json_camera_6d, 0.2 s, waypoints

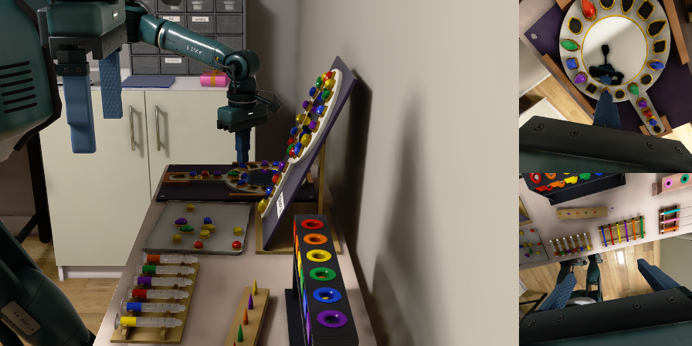R -163 -52 612, -1 94 35, 1 35 -94, 110. L -38 -36 1358, -1 94 35, -71 24 -66, 0. Base. Camera 1290, 1 -94 -35
{"right": {"position": [-0.163, -0.052, 0.612], "rotation": [1.000, 0.003, 0.010, 0.008, 0.353, -0.936], "gripper": 0.110}, "left": {"position": [-0.038, -0.036, 1.358], "rotation": [0.702, 0.255, -0.665, -0.712, 0.242, -0.659], "gripper": 0.000}, "base": [0.000, 0.000, 0.000]}

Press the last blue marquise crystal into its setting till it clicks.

{"right": {"position": [-0.163, -0.052, 0.612], "rotation": [1.000, 0.003, 0.010, 0.008, 0.353, -0.936], "gripper": 0.110}, "left": {"position": [-0.039, -0.027, 1.362], "rotation": [0.703, 0.256, -0.664, -0.712, 0.242, -0.660], "gripper": 0.000}, "base": [0.000, 0.000, 0.000]}
